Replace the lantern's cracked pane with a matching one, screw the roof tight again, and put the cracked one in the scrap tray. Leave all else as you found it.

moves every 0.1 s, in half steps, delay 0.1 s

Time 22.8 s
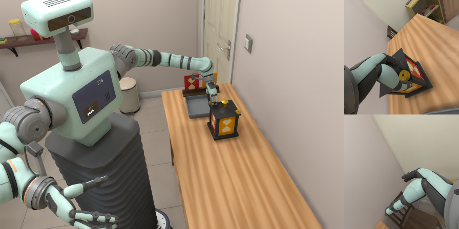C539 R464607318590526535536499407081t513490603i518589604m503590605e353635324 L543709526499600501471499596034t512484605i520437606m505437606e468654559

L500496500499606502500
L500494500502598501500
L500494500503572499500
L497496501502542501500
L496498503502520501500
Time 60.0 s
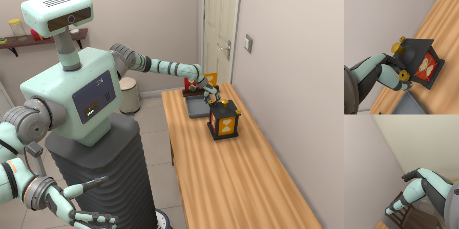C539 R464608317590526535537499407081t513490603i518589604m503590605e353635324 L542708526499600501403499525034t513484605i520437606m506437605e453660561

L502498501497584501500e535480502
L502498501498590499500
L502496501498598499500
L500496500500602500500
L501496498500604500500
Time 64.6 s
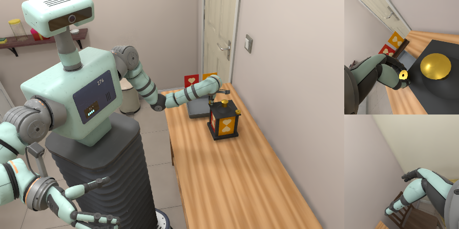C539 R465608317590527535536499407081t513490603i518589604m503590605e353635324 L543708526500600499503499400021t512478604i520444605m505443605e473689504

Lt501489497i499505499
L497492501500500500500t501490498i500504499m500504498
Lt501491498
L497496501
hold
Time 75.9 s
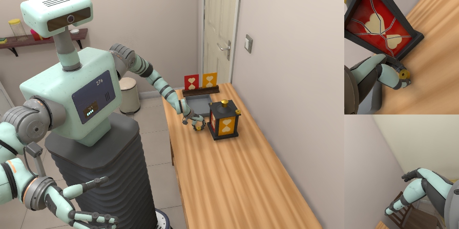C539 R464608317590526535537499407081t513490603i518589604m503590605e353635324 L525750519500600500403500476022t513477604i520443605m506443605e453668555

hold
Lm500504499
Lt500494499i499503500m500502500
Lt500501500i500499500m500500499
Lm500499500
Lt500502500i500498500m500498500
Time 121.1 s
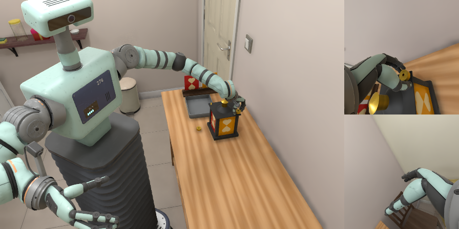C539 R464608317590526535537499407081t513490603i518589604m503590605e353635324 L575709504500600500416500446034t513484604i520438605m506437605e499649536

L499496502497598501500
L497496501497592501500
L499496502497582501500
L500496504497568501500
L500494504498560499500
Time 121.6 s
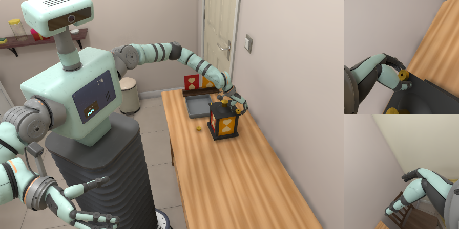C539 R464608317590526535537499407081t513490603i518589604m503590605e353635324 L575709504499600501404499528034t513484604i520438605m506437605e494639547

L500494500498558499500
L501496503500562500500
L499496502500572500500
L498496499498582499500
L500498500500592500500
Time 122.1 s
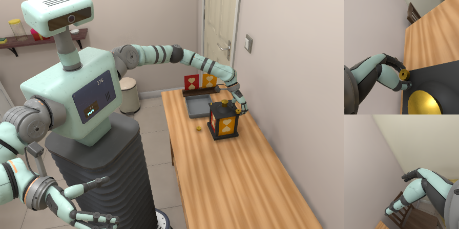C539 R464608317590526535537499407081t513490603i518589604m503590605e353635324 L575709504499600501439499579034t513484604i520438605m506437605e496642545

L498498499500584500500
L496496498500560500500
L498494499500532500500
L497496501502512501500
hold
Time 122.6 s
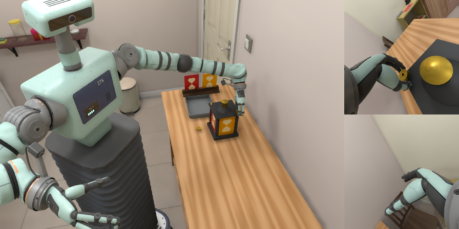C539 R465608317590526535536499407081t513490603i518589604m503590605e353635324 L575709504500600500490500600034t513484604i520438605m506437605e506647528

hold
L497496501
hold
hold
Lt500495500i500504500m500505500
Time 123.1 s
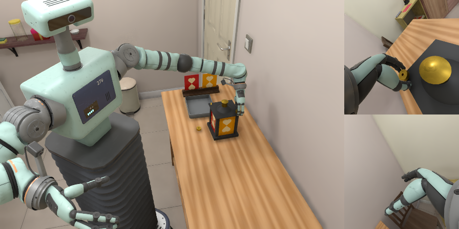C539 R464608317590526535537499407081t513490603i518589604m503590605e353635324 L575709504499600501490499600034t513484604i520438605m506437605e506647527

hold
Li500504500
Lt500496500i500504500m500504500
Lt500499500i500501500m500501500
Lt500494499i500502500m500503499
Lt501489497i499505499m500505498
Lt501489497
L499498502500482500500t501488497i499507498m499507498
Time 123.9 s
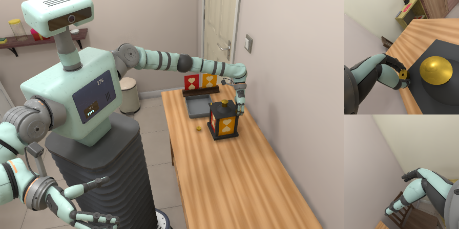C539 R464608317590526535537499407081t513490603i518589604m503590605e353635324 L575709504499600501490499600023t513477604i520442605m506442605e506647527

L499496502501450498500
L496496503501424498500
L496496503499414497500m500506498e456472576
L499498502499416497500
L499498502498422499500
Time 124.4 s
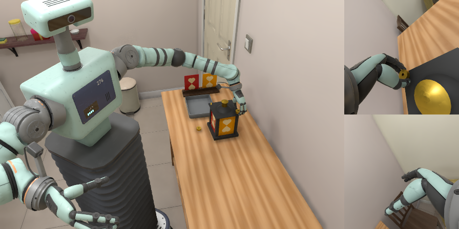C539 R464608317590526535537499407081t513490603i518589604m503590605e353635324 L575709504499600501443499582021t513477604i520442605m505443605e497644542

L498496499498430499500
L498498499498438499500
L497498501498438499500
L499496502500432500500
L499496502500422500500
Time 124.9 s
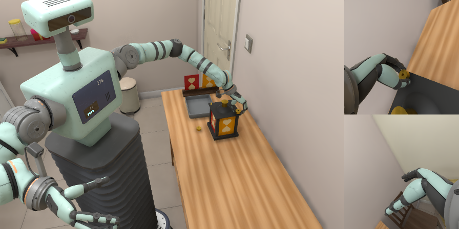C539 R464608317590526535537499407081t513490603i518589604m503590605e353635324 L575709504499600500405499530021t513477604i520443605m505443605e495636547

L500496500501410498500
L500496500501400498500
L501496503501394498500
L501496503501394498500
L499496502500394500500
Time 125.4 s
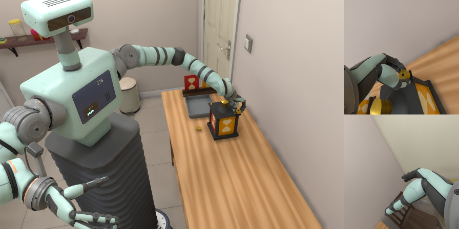C539 R464608317590526535536499407081t513490603i518589604m503590605e353635324 L575709504500600499415499447021t513478604i520443605m505444605e500645539

L499498502500394500500t500487496e537524411
L499496502502394501500
L499496502502410501500
L499496502500440500500e518508433
L497496501500468500500
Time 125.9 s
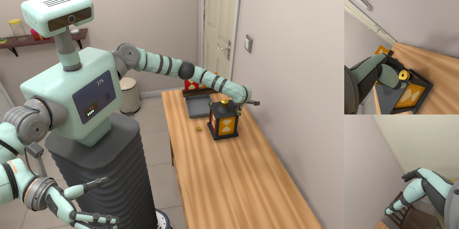C539 R464608317590526535536499407081t513490603i518589604m503590605e353635324 L575709504500600500496500400021t511478604i520444605m505444605e509651515

hold
hold
L496496503500500500500
hold
hold
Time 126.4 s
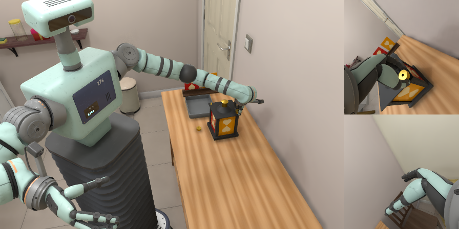C539 R464608317590526535537499407081t513490603i518589604m503590605e352635324 L575709504500600500510500400021t511478604i520444605m505444605e510652510

Lt501493498i500503499m500503499
Lt499500500i500501500m500501500
Lt500501500i500499500m500499500
Lt500501500i500498500m500498500
Lt500501500i500497500m500497500
Lt500502500i500497500m500497500
Lt500503500m500497500
hold
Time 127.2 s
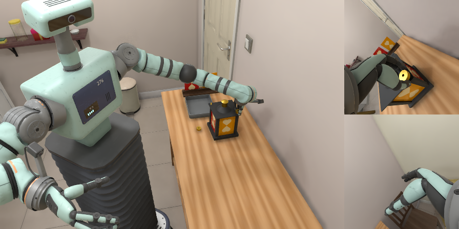C539 R464608317590526535537499407081t513490603i518589604m503590605e353635324 L575708504500600500510500400028t511481604i520441605m505441605e510652511

Lt501502500i500499500m500498500
Li500498500
L499498502500522500500
L499498502500564500500m500499500
L497496501500592500500
L496496503500600500500
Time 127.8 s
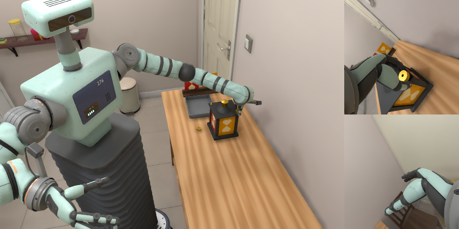C539 R465608317590526535537499407081t513490603i518589604m503590605e353635324 L575709504500600500487500401033t512483604i520438605m505438605e508653517

L496498503497600501500
L497498501497602501500
L500498500498602499500
L500496500498602499500
L497496501499598502500
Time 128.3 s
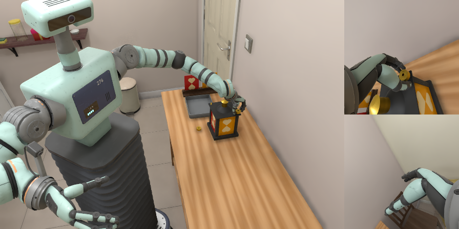C539 R464608317590526535537499407081t513490603i518589604m503590605e353635324 L575709504500600500411500454033t512483604i520438605m505437605e498646540

L499496502499590502500
L499496502497580501500
L499496502496570500500
L501494503496562498500
L502494501498558499500
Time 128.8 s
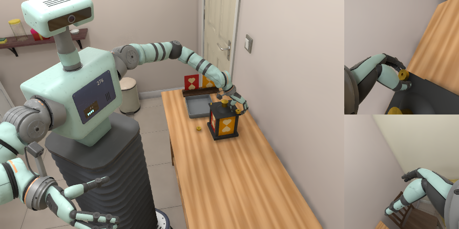C539 R464608317590526535537499407081t513490603i518589604m503590605e353635324 L574709504499600501406499534033t512483604i520438605m505437605e495638547

L501496503500562500500
L499496502500570500500
L498496499500582500500
L498496499500594500500
L498496499498584499500
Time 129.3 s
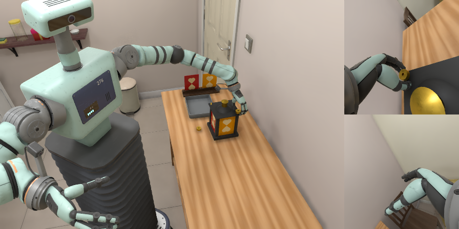C539 R464608317590526535537499407081t513490603i518589604m503590605e353635324 L575709504499600501445499584033t512483604i520438605m505437605e497644542

L498496499498558499500
L498496499500532500500
L496496500502514501500
L496496503
hold
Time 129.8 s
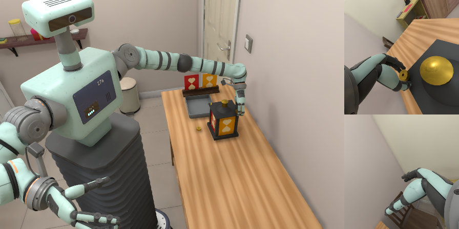C539 R465608317590526535537499407081t513490603i518589604m503590605e353635324 L575709504500600500491500600033t512483604i520438605m505437605e506647528

hold
Lt500496500i500504500m500505500
L498498499
Lt500496500i500504500m500505500
Lt500496500i500504500m500504500
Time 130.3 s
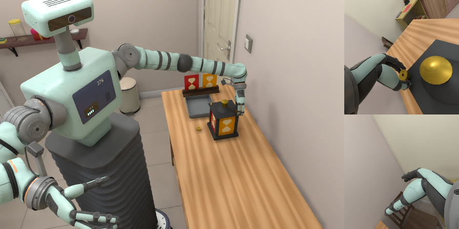C539 R464608317590526535537499407081t513490603i518589604m503590605e353635324 L575709504500600500491500600028t512481604i520440605m505441605e506647527

Lt501500500i500499500m500501500
Lt501496499i500501500m500502499
Lt501490498i499504499m500504498
Lt501492498i499504499
L499496502500480500500t500495499i500502500m500503499
L497496501501448498500t500494499i500503500m500504499
L497496501501424498500t500493498
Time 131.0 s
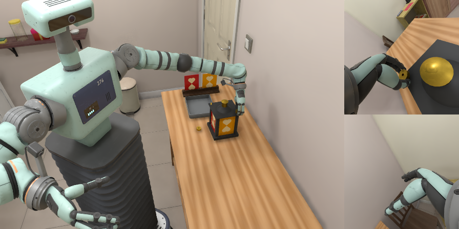C539 R465608317590526535537499407081t513490603i518589604m503590605e353635324 L575709504499600500484500599022t513478604i520442605m505443605e505647530

L497496501500412500500t500491498i499504499
L497496501498414499500t501490497i499505498m500505498e473452554
L498498499499424497500
L498496499499432497500t501489498i499507499m500507498
L498496499498438499500t501489497i499507499
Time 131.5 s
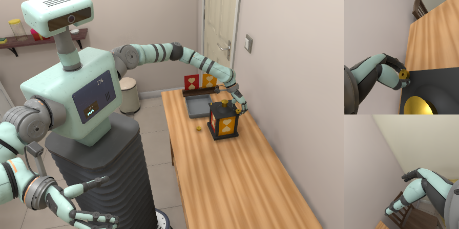C539 R464608317590526535536499407081t513490603i518589604m503590605e353635324 L575709504499600501421499561022t513477604i520442605m505443605e496638546

L498498499497438501500
L497496501500434500500t501488497
L497496501501424498500
L499496502501410498500
L499496502500400500500
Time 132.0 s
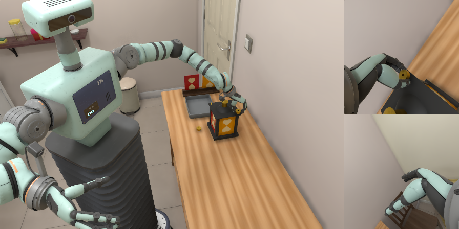C539 R464608317590526535536499407081t513490603i518589604m503590605e353635324 L575709504499600500400499502021t512477604i520443605m505444605e496637546

L500496500500396500500
L500496500503394499500
L499496502503394499500
L499496502502394501500
L497496501502394501500
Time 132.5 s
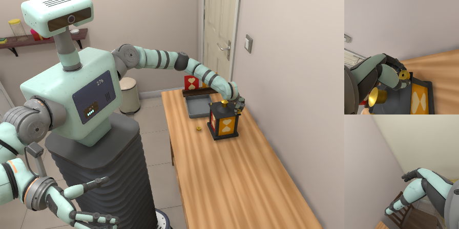C539 R464608317590526535536499407081t513490603i518589604m503590605e353635324 L575708504500600499443499418021t512478604i520444605m505445605e504648531

L497496501502410501500
L498496499500440500500
L497496501499468502500e507512454
L496496500501488503500
L496498500t504487497i499504499
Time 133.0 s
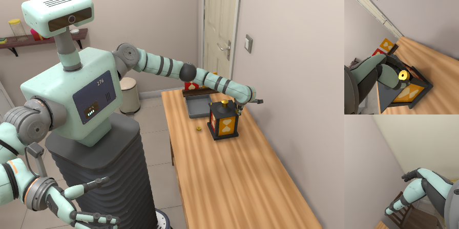C539 R464608317590526535537499407081t513490603i518589604m503590605e353635324 L575708504501600499508499400021t510478604i520444605m505444605e510652511

hold
hold
Lt501493498i500503499m500503499
Lt499500500i500501500m500501500
Lt499501500i500499500m500499500
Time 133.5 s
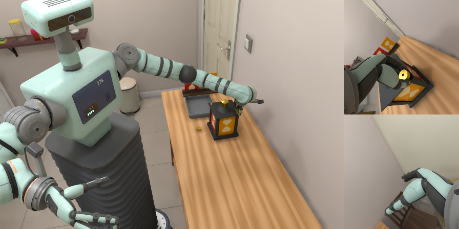C539 R464608317590526535537499407081t513490603i518589604m503590605e353635324 L575708504500600500509500400023t512478604i520443605m505444605e510653510

Lt499502500m500498500
Lt500502500i500498500m500498500
Lt500503500i500497500m500497500
Lt500504500i500496500m500495500
Lt501503500m500496500
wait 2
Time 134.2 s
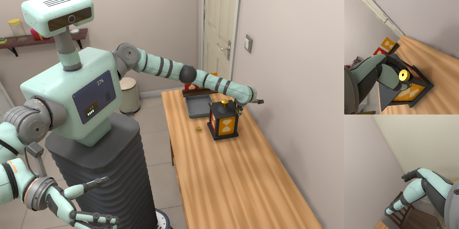C539 R464608317590526535537499407081t513490603i518589604m503590605e353635324 L575708503500600500509500400033t512483604i520438605m505438606e510653510

L499496502498522499500
L499496502498564499500
L497498505500592500500
L496498504500600500500
L496498503499600502500
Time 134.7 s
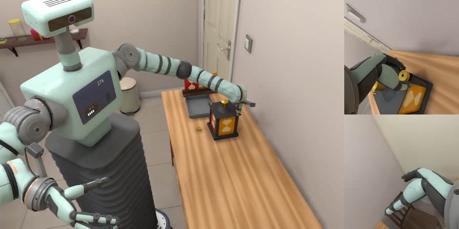C539 R464608317590526535537499407081t513490603i518589604m503590605e353635324 L575708504500600500459500409034t513484604i520438605m505437606e505653522

L499498502499600502500
L500498500497602501500e468458573
L500496500497602501500
L497496501498598499500
L498496504498592499500
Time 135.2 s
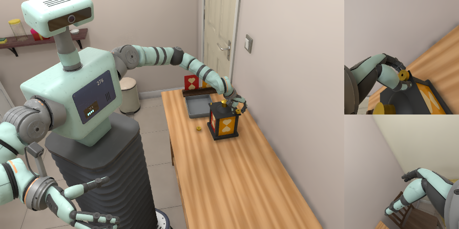C539 R464608317590526535537499407081t513490603i518589604m503590605e353635324 L575709503499600501402499481034t513484604i520438605m505437606e497644543

L498496504497580501500
L499494502497568501500
L501494503498562499500
L501494503498558499500
L501496503500562500500
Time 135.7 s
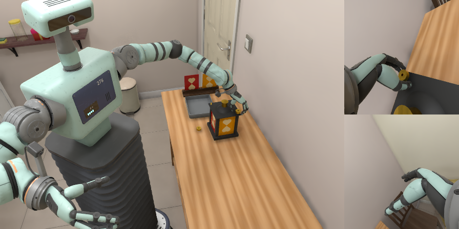C539 R464608317590526535537499407081t513490603i518589604m503590605e353635324 L575709504499600500413499549034t513484604i520438605m505437606e495637547

L499496502500570500500
L497498501498582499500
L500498500498592499500
L499496497500584500500
L497496496500558500500
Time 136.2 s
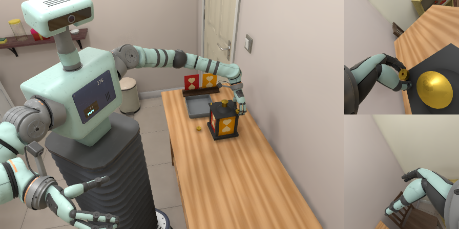C539 R464608318590526535536499407081t513490603i518589604m503590605e353635324 L575709504500600500469500595034t513484604i520438605m505437606e500646538

L498496499500532500500
L497494501
L496494503503502499500
hold
hold
